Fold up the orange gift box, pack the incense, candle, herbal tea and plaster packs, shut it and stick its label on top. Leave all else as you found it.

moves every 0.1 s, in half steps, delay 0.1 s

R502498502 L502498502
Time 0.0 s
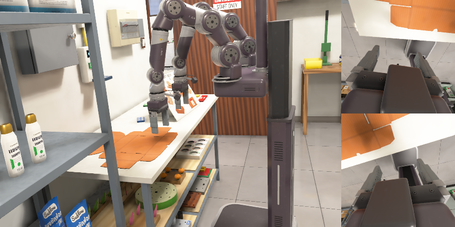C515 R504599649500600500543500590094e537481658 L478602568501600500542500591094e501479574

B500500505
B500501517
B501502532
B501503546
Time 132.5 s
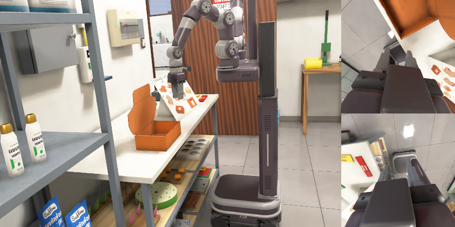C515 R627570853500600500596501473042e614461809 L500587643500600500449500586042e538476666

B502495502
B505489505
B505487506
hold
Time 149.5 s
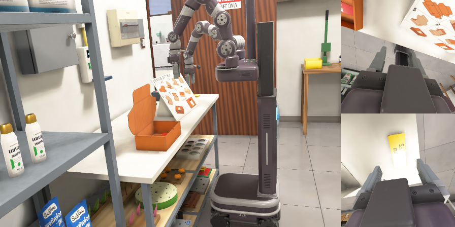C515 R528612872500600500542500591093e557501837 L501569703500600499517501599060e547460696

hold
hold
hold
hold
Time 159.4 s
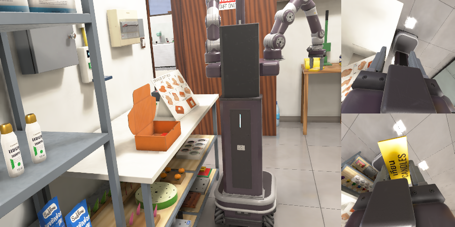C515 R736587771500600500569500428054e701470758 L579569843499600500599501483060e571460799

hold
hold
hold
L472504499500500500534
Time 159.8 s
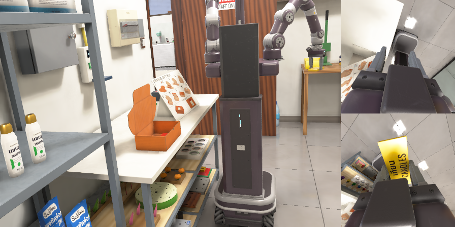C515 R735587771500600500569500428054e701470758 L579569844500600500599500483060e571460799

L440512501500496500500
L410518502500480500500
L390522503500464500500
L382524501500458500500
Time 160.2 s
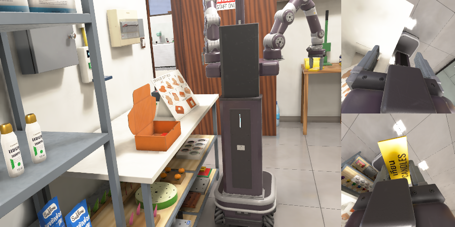C515 R735587771500600500569500428054e701470758 L568572844500600500599500489094e566460800

L382522499500456502500
L382522497500454504500
L382524495500454504500
L382526493500454504500
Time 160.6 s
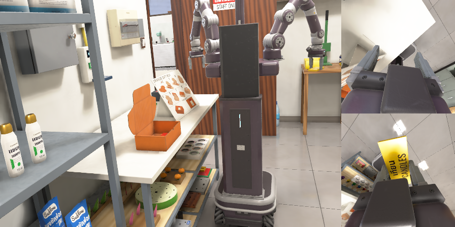C515 R735587771500600500569500428054e701470758 L539578844501600500596499526094e555464805

L384526493500456504500
L383528491500456502500
L383530487500454502500
L383532483500454504500
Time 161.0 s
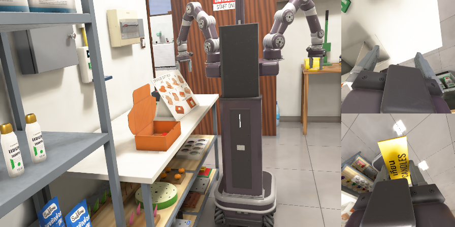C515 R735587771500600500569500428054e701470758 L514584843501600500582499557094e540470809

L385532481500454504500
L387534479500454504500
L387536477500456502500
L391538475502456502500
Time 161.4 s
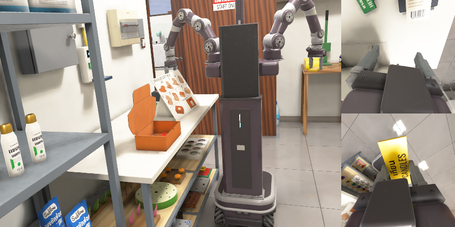C515 R735587771500600500569500428054e701470758 L490592839501600500558500581094e524479810

L393540471500454504500
L393540469500454504500
L396542467500456502500
L396546463500464502500
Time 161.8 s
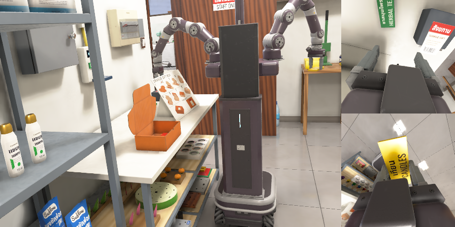C515 R735587771500600500569500428054e701470758 L466601833501600500528500596094e509492808

L402546462500472504500
L423536469500484504500
L447524478
L473512487
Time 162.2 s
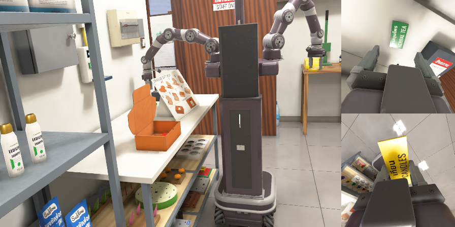C515 R735586771500600500569500428054e701470758 L448610826501600500511500599094e498508803

hold
L500498500
hold
L500502500
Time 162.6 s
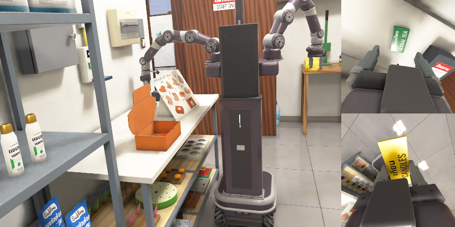C515 R735587771500600500569500428054e701470758 L445611825500600500511500599094e496511802

L502522500
L506546500
L508568500
L508578500
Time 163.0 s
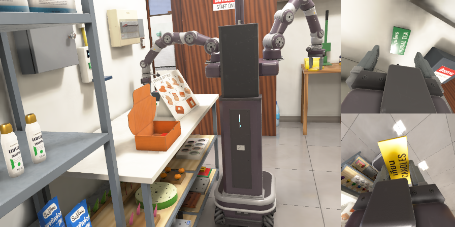C515 R735587771500600500569500428054e701470758 L446618825500600500511500599094e495515803

L506572500
L504558500
L502542500
L502526500
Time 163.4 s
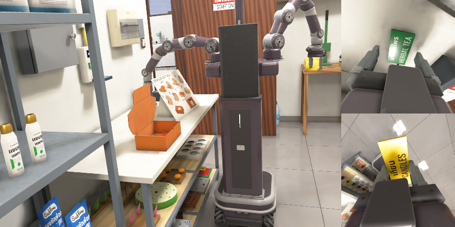C515 R735586771500600500569500428054e701470758 L447633825500600500511500599094e494528804

L502512498
L500502498
hold
L500498500500500500460
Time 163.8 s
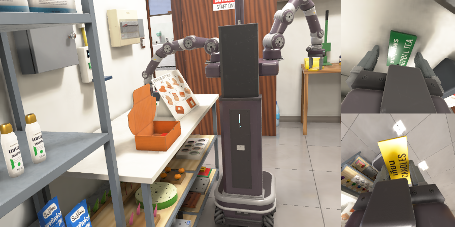C515 R735587771500600500569500428054e701470758 L447636825500600500511500599094e494531804

L502498500500500500460
L502498500502500500460
L502498498500500500460
L500498498500500500490
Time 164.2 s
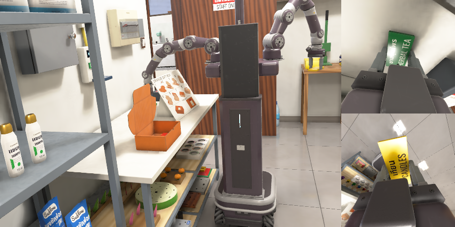C515 R735587771500600500569500428054e701470758 L447636825500600500511500599056e494531804

L500498500500500500490
L502498500500500500490
hold
hold
hold
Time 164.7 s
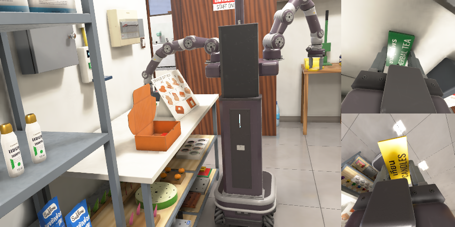C515 R735587771500600500569500428054e701470758 L447636825500600500511500599056e494531804

L500498498
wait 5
L502498500
hold
hold
hold
L502468500
L506438502500502500500
L527418511500506500500
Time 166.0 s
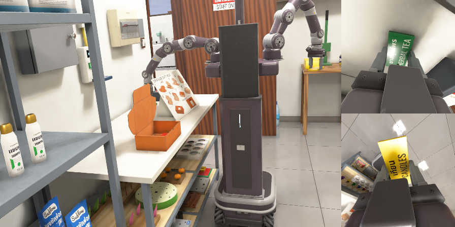C515 R735586771500600500569500428054e701470758 L447634825500600500511500599056e494529804

L549414524500510498500
L574422535498514494500
L592438542496518492500
L602448542494520490500
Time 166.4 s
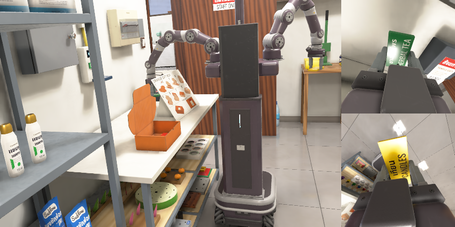C515 R735587771500600500569500428054e701470758 L457617830500600500518500598056e500510807

L606452537494522490500
L610454533496524490500
L611456529496524490500
L613458525494526492500
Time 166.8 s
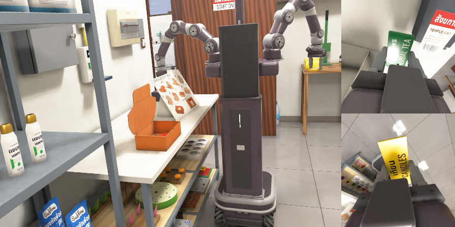C515 R735587771500600500569500428054e701470758 L476607838504600496532503595056e512496814

L613458523494528492500
L613460519496528494500
L613460515498528494500
L613458511498530496500
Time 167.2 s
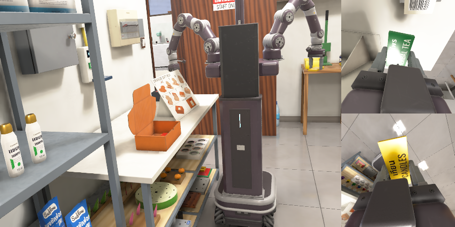C515 R735587771500600500569500428054e701470758 L503598844507599490552505585056e526485818

L612458507498532496500
L612458503500532498500
L612458501502534498500
L612456499502536498500
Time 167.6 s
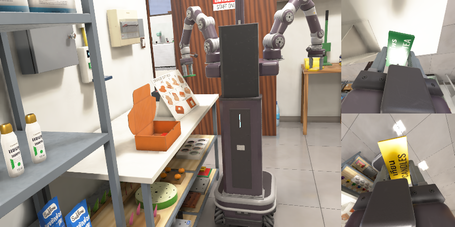C515 R735587771500600500569500428054e701470758 L528589846505599488571505570056e543475817

L612456495504538498500
L612456491508540500500
L612454489510542500500
L612454489512550497500
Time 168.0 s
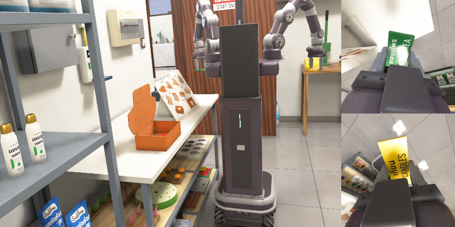C515 R735587771500600500569500428054e701470758 L552580846500600491588504547056e559467810

L606456487514554495500
L584466488510536496500
L558476489
L528486495
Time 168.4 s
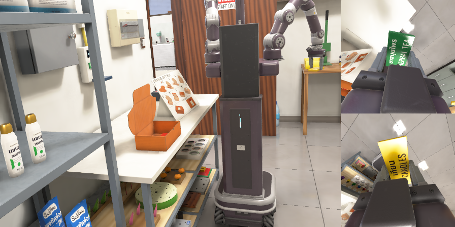C515 R736587771500600500569500428054e701470758 L574571844498600500599502516056e569461799

hold
hold
L498500500500502500500
L500498498
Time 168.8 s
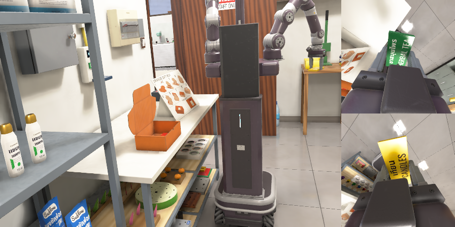C515 R735587771500600500569500428054e701470758 L578569844500600500599500515056e570460797

B497499505
B491498514
B484496524
B478494534
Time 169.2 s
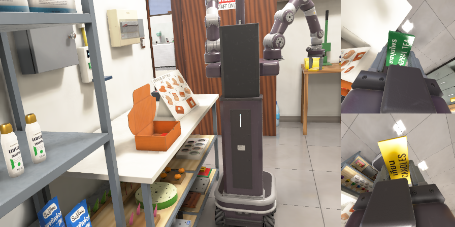C515 R735587772500600500571500429054e700470758 L576569842499600500599501516056e569460795

B472493543
B467492551
B462490558
B459488564
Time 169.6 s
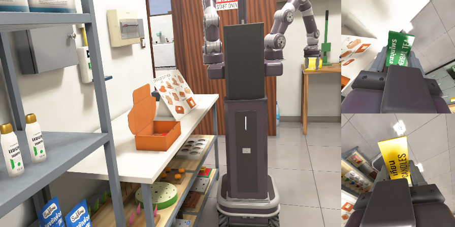C515 R730587775500600500578500437054e697470758 L565569827499600500596500527056e562460777

B455487570
B452486575
B451485577
B450485579
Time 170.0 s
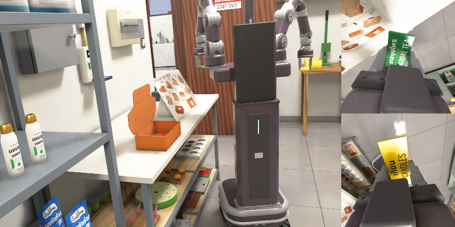C515 R721587780500600500589500454054e692470756 L548569798500600500589500546056e555460747

B449485579
B450485578
B451485576
B454486572
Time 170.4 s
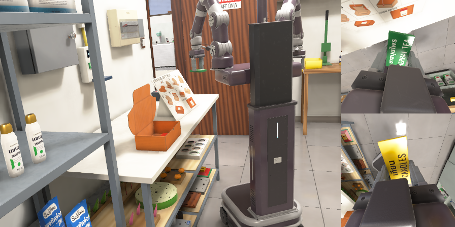C515 R707587784500600500598500480054e686470754 L536569754500600500573500568056e556460712

L500500500 B456487568
B460489562
B465490555
B470492547
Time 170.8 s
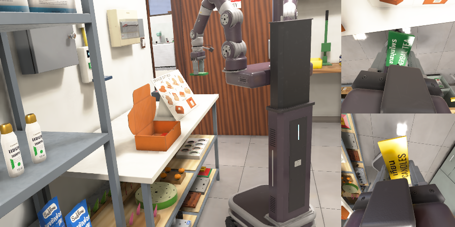C515 R698587783500600500600500498054e682470750 L536569723500600500559500581056e563460682

B476494538
B481495529
B487497519
B494499509
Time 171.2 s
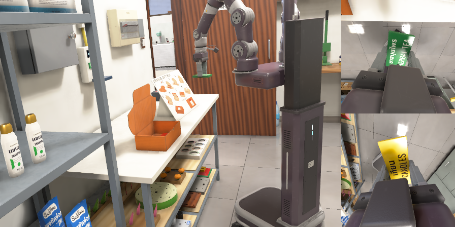C515 R690587783500600500599500513054e680470748 L539569699499600500547500588056e571460666

B500502506
B503506511
B505512520
B507519530
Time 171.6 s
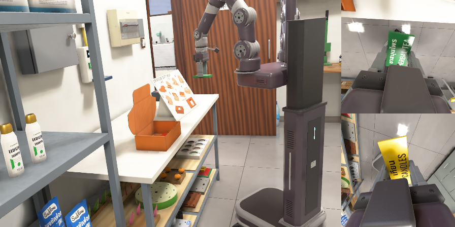C515 R687587783500600500599500516054e677470747 L538569695499600500544501590056e570460662

B509525541
B510529549
B512534557
B513538564
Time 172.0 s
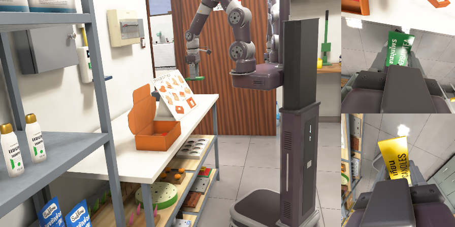C515 R661587785500600500596500528054e656470748 L523569680500600500533501594056e560460651

B514541569
B514544573
B515546576
B515548579
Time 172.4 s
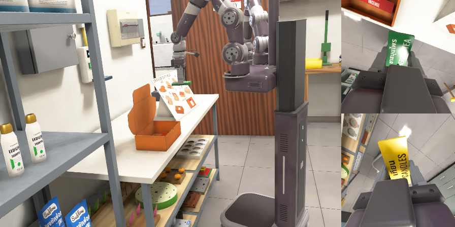C515 R623587782500600500590500544054e620470744 L506569654500600499516501599056e546460629

B515548579
B515547578
B515545576
B514543573
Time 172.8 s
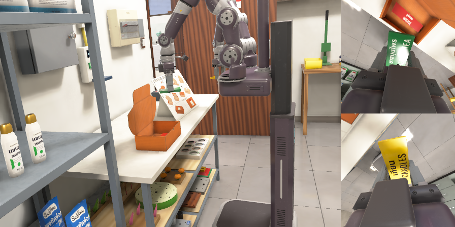C515 R573587767500600500576500565054e580470730 L491569615500600500492500600056e536460600

B513540567
B512537561
B511533554
B510528546
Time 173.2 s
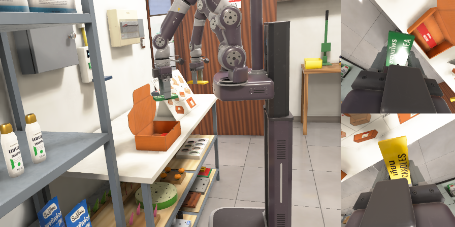C515 R533587744500600500561500580054e549470710 L486569578500600500470500596056e533460574

B508523538
B506517529
B504510519
B502504508
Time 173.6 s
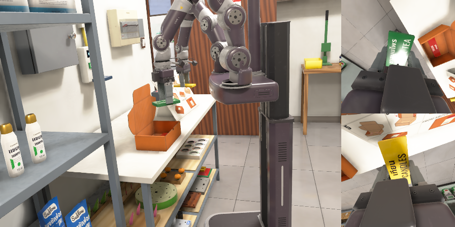C515 R510586724500600500549500587054e533470695 L487570552500600500457500590056e534460559

hold
hold
hold
hold
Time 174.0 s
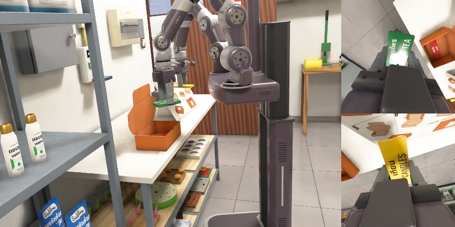C515 R509587723500600500547500588054e531470694 L488569551500600499456501590056e534460557

hold
R485504479498490498500
R470512457496478498500
R463516432494466496500
